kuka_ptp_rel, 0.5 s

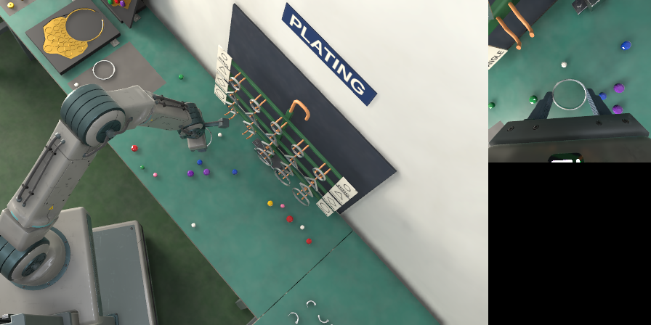R joints 51 45 -10 105 22 18 14, 342 -471 41, 11 -19 -98, -99 3 -12, 67. Torso joints 502. Base. Camera -181 -359 1485, 28 -15 -95, -21 -97 9

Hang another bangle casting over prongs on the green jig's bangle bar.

PTP_REL {A1 17.93, A2 -2.84, A3 19.84, A4 12.59, A5 -1.44, A6 -32.38, A7 -2.64}
GRIP(55.9)
